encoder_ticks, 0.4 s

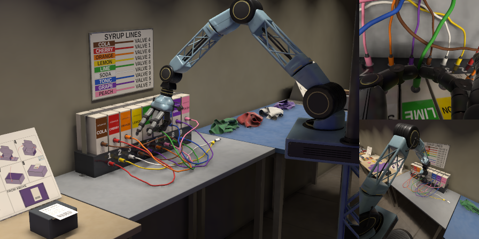R joints 18 42 10 93 8 37 -93, 819 -91 150, 18 17 -97, 22 95 21, 0, tips 0 -14 158, 30 108 169, 0 9 161, -30 108 169. Torso joints 582. Base. Camera -77 2043 781, 34 -91 -24, -94 -35 0
2255,2530,2165,3108,2137,2466,990,0,0,-14,158,30,108,169,0,9,161,-30,108,169,582,0,0,2048

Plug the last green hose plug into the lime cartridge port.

2253,2543,2164,3093,2135,2467,991,0,0,-11,156,30,108,169,0,2,157,-30,108,169,582,0,0,2048
